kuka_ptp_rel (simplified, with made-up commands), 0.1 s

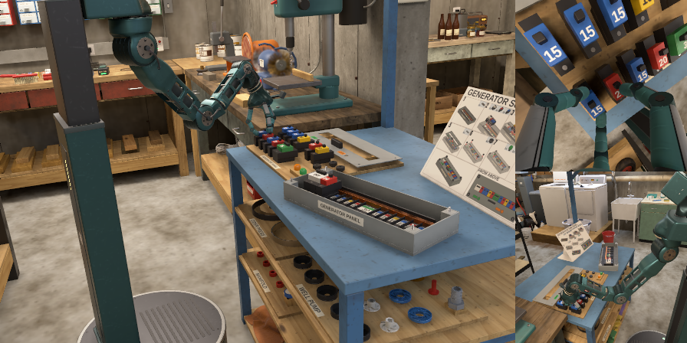R joints -20 34 92 -13 -95 168, 557 103 73, -5 -34 -94, -92 -34 17, 51, tips 0 -30 152, 35 20 153, -27 16 153. Torso joints 602. Base. Camera -310 -1545 576, 42 84 -34, 88 -47 -6

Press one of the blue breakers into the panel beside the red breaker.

GRIP(36.4)
